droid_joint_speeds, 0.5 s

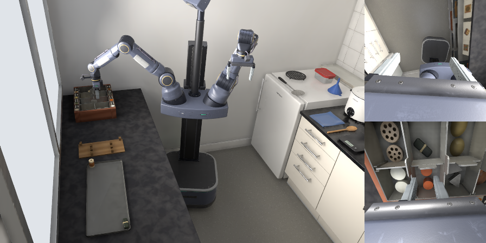R joints 81 29 -22 82 17 52 -35, 18 -692 120, 0 0 -100, -95 -31 0, 36. L joints -19 15 3 60 -21 111 15, 428 209 516, 0 0 -100, 0 -100 0, 110. Torso joints 563. Base. Camera 1976 -99 1248, -83 1 -56, -2 100 5

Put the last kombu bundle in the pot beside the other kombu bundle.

[-0.51, -0.27, 0.05, 0.33, -0.35, -0.11, 0.10, 0.72, 0.00, 0.00, 0.00, 0.00, 0.00, 0.00, 0.00, 0.00, 0.000, 0.000, 0.000, 0.000]
